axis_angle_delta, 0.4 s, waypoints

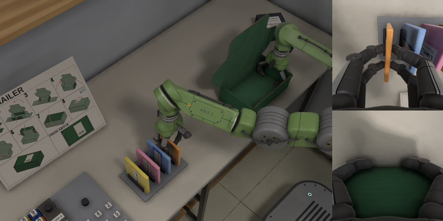R 529 -124 1, 0 1 -100, -100 -3 0, 48, tips 19 -32 131, 18 32 131, -18 33 131, -18 -32 131. L 541 466 113, 0 -1 -100, -2 100 -1, 6, tips 19 12 146, 18 -10 147, -18 -11 146, -18 10 147. Base. Camera 23 961 1237, 44 -41 -80, -68 -73 0

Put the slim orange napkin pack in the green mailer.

right position: -0.3 0.1 -1.3; rotation: -0.81 0.45 -0.38 0.8; gripper: 4.8; thumb: 0.0 -0.1 0.1; index: 0.0 0.1 0.0; middle: 0.0 0.1 0.4; ring: 0.0 -0.6 0.4
left position: 0.0 -1.8 7.6; rotation: -0.98 -0.20 0.02 0.7; gripper: 0.0; thumb: 0.0 -0.8 -0.3; index: 0.0 1.4 -0.6; middle: 0.0 1.2 -0.5; ring: 0.0 -1.5 -0.7
base: 0.0 0.0 0.0
